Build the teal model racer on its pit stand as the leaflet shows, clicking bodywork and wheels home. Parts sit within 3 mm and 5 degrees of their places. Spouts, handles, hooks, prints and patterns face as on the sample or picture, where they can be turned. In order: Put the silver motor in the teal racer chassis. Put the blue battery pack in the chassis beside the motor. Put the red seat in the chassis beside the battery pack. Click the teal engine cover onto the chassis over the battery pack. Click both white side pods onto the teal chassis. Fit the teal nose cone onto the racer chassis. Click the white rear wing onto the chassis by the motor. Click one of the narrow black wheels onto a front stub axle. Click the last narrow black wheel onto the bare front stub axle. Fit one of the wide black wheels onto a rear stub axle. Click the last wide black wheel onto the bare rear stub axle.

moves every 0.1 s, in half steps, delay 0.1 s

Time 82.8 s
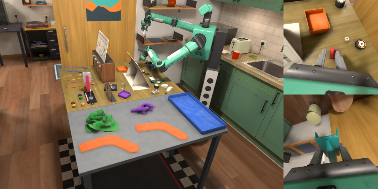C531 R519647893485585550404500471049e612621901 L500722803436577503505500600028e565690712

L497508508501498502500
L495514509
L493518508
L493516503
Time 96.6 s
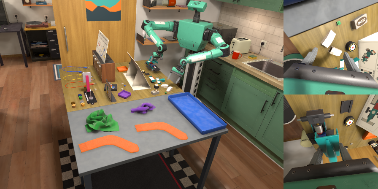C531 R549708786466584543413489452049e524622836 L588717688465593495407465510079e697637695

R509542529500510500500 L500500487524470500500
R501522517500506500500 L503500488524470500500
R501506506 L505500487525472497500
L502500486525472497500
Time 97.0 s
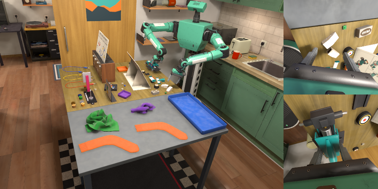C531 R552718793469584545409488460049e523629837 L588718685466594505407467483079e697640695

L500500487523472498500e486508502
L500504487523472498500
L500502487524470500500
L501506488524470500500
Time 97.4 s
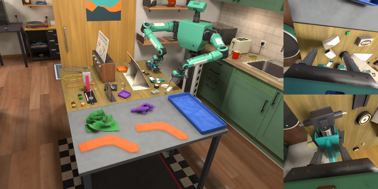C531 R552718793469584545409488461049e523629837 L589719681466593515413474458079e695641695

L500508491523472498500
L497512495523472498500
L494512496523472498500
L496514500523472498500
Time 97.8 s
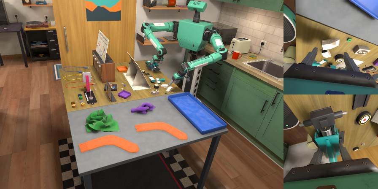C531 R552718793469584545409488461049e523629837 L588721679462589524424485436079e695646696

L495514503522474499500
L497516503517478499500
L495514504511486499500e486510504
L498508505506494499500
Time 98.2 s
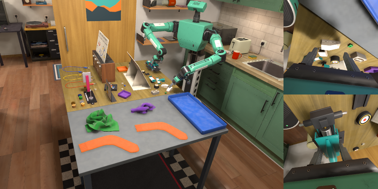C531 R552718793469584545409488461049e523629837 L587725679458585531439499421079e693650697

hold
hold
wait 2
R502498504
R503494503 L502498504
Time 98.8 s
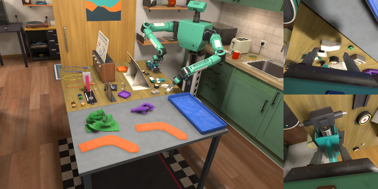C531 R552718793469584545409488461049e523629837 L587726679458585532440500420079e692650697

hold
hold
hold
R498502510498500501500
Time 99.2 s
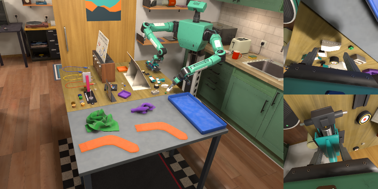C531 R552717793469584545409488461049e523629837 L587726679458585532440500420079e693650697

R495506513
R496508511 L496504506
R501506506501498502500 L493514510498498501500
R500508504 L490524511
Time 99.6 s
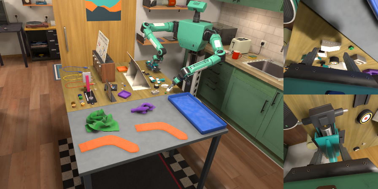C531 R551719794469584545409487460049e523629838 L586728680458585531440500420079e692651697

R500510504500500500500 L488530512500498500500
R497508503 L487528510
R495504503 L488524512
R496504502502500495500 L491518509
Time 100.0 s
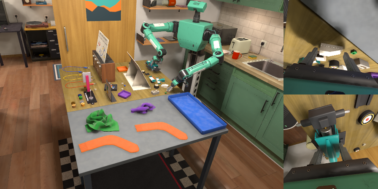C531 R551721794469584545409487460049e523630838 L584733681457585531441500419079e690654698

R499506503505500487500 L496510506500500500496
R501506502506500484500 L500504504
R501504502507500486500
R501502502503500492500 L499498503
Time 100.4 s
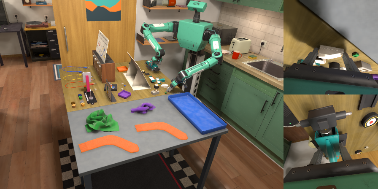C531 R551722794477584549408498460049e522632839 L583736682457585531441500419075e688656699

hold
hold
L502498504498500501460
L502498504498500501460
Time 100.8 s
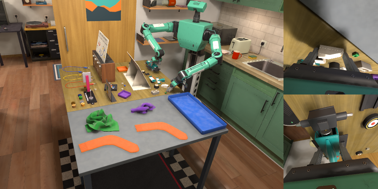C531 R551723794478585549408499460049e522633840 L582736682457585531441500419068e688656699

L503498501500500500490
L501498502500500500490
L501498502500500500490
hold
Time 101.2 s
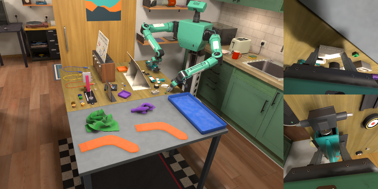C531 R551723794478585549408499460049e522633840 L583736682457585531441500419068e688656699

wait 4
R501506502
R501512502
R501516502
R499518503500500500500
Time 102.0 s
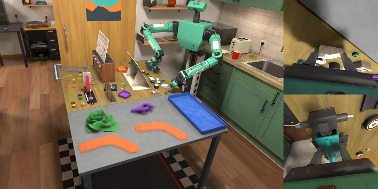C531 R551724794478584549408500460049e522634839 L583736682457585531441500419068e688656699

R499524503
R499528503
hold
R500522504
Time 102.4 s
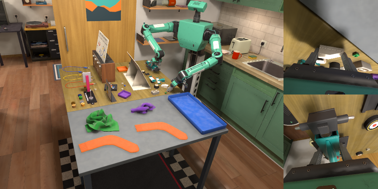C531 R551725794478584550409500460049e523635838 L583736682457585531441500419068e687657699

hold
hold
R500512504
R500504504500500500500
R501502502 L499498503
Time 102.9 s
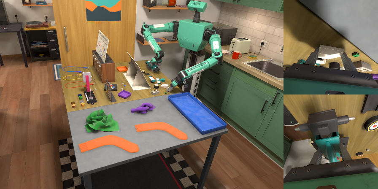C531 R551725794477584549409499460049e523635838 L583736682457585531441500419068e687657699

R501500502500500500510
hold
hold
hold
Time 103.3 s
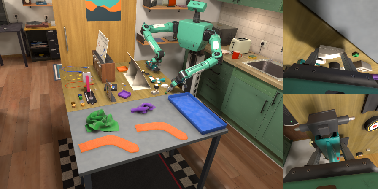C531 R551725794477584550409499460059e523635838 L583736682457585531441500419068e688656699

R501494502
R504480498
R506462493498500501500
R509448481496502500500
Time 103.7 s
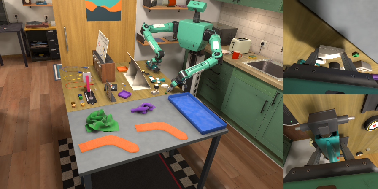C531 R551724794477584550409499460059e523634838 L583736682457585531441500419068e688656699

R513442470491504500500
R516450453482510499500
R520464442476514500500
R520474434471518500500e506486489
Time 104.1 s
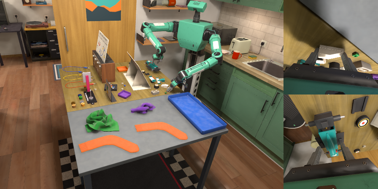C531 R554712785480589542407496465059e523628837 L583736682457585531441500419068e688656699

R520478429469518499500
R520482429467518500500
R520484429467518500500
R520482429468518502500
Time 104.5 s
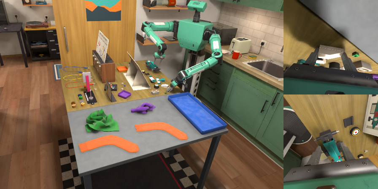C531 R558708770484596523403489479059e525626835 L583736682457585531441500419068e688656699

R520480429470518501500
R520480429469518499500
R517480431469516499500
R515480442476512500500
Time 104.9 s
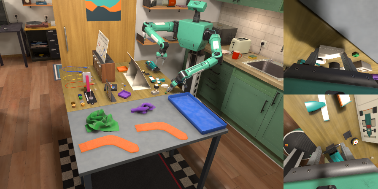C531 R562704756486599505401486494059e526626832 L583736682457585531441500419068e688656699

R511484457485508500500
R507490477491504500500
hold
hold
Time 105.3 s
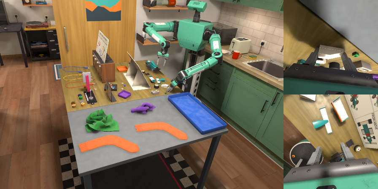C531 R564701745486599494401486502059e528626829 L583736682457585531441500419068e688656699

hold
hold
R501498502
R504502494498502501500 L501488502
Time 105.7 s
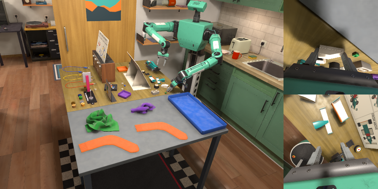C531 R564701745486599493401486502059e528626829 L583736682457585531441500419068e688656699

R508510479494504501500 L501468502
R514520458485508500500 L501440502e505470491
R519526441477512502500e521522468 L501414502e510456489
R523528430472516502521e525526464 L501398502e510452489
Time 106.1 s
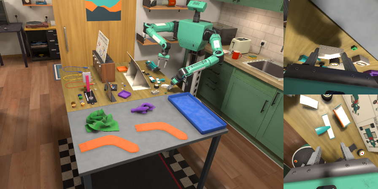C531 R566705738485598487401486508059e530628826 L583727682457585531441500419068e689653698

R525528425470518501500e527532463 L501390502e511450491
R523530426469518499500 L504396500e510456493
R521530426467518500500 L505412497e502464495
R521528426468518502500 L505430496e501472497
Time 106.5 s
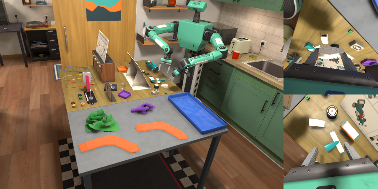C531 R571711722482593468403489523080e535634818 L583706681457585531441500419068e694641695

R523530426468518502500 L503446497e502480499
R520534429468516502500 L504464498e497488499
R514538434468516502500 L503484501500502500500
R506540447474514501500
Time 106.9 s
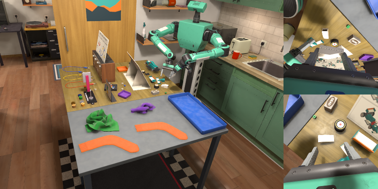C531 R576719706476583451407495537080e543643811 L584696680457585531441500419068e696636695

R501538464480510500500
R497528484487506501500
R497512497
L500496504
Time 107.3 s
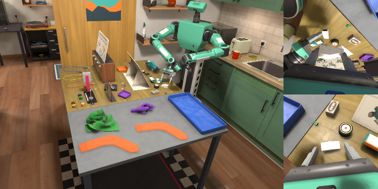C531 R576726699472577443410499544080e548652808 L584696680457585531440500420068e695636695

hold
hold
R499506498
R499516494499500498500
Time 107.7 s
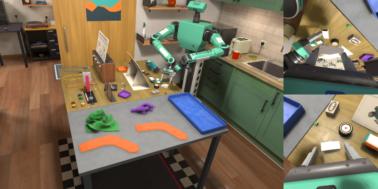C531 R576727698472577442410499544080e549653807 L584696680457585531440500420068e695636695

R498526492
R498528490
R496528491
R495524494e520514491
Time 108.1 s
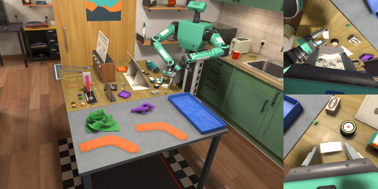C531 R575732696472577442410500544080e551656806 L584696680458585531440500420068e695636695

R497518497e516510492
R497510499e513508494
R498506501
hold
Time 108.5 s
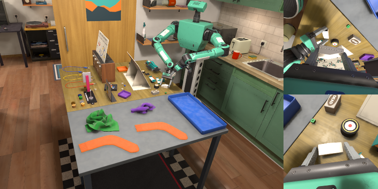C531 R574736694472577442410500544080e554659805 L584696680457585531440500420068e695635695

hold
R502496504500502500496
hold
R501498502
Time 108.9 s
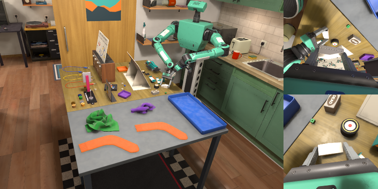C531 R575736694472577443410500544076e554659805 L584696680457585531440500420068e695635695

R499500503498500501460
R499498503498498501460
R500498504500498500490
R499498503500500500490
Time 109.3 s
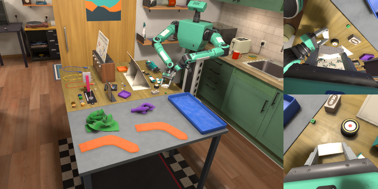C531 R574736694472576442410500544068e554659805 L584696680457585531440500420068e695635695

R501498502500502500490
hold
hold
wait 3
R500478504500498500500
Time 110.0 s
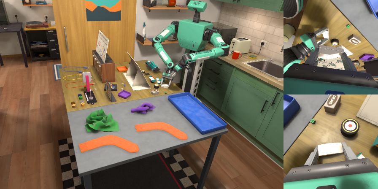C531 R575736694471576442410500544068e554659805 L584696680457585531440500420068e695635695

R499458507500496500500
R496440511500488500500
R495434518500480500500
R492432526499470498500e447446533
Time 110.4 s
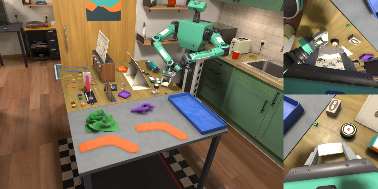C531 R574729695474577441409500541068e550654807 L584696680457585531440500420068e695635695

R490434531499464498500
R488438536500462500500
R488442541500462500500
R485446544500462500500
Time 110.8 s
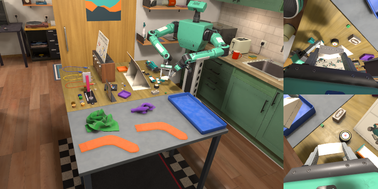C531 R572715701489576436401500517068e539643815 L584696680457585531440500420068e695635695

R482450548500462500500 L501498506
R482456552500460500500 L496500524500498500500
R480460558500460500500 L490502546500496500500
R477464561500462500500 L485502573500494500500
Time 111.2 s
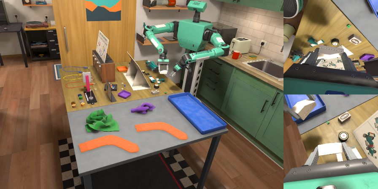C531 R569705711507576436401500488068e529633827 L584696682457585531441500419068e696635695

R478470563500462500500 L482500594500492500500
R477474565499462498500 L479498607500488500500e496488500
R475480566500462500500 L478498611501484502500e491480500
R476484568500460500500 L477496614501482502500
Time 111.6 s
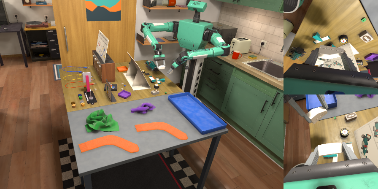C531 R563698726527576441409500458068e520631845 L580697703455585527448500415068e697632694

R476486568500460500500 L478496611500478500500
R474490569500462500500 L478496609500474500500
R474494569500462500500e490524544 L478496609500472500500
R474498569500460500500 L480498610502468499500
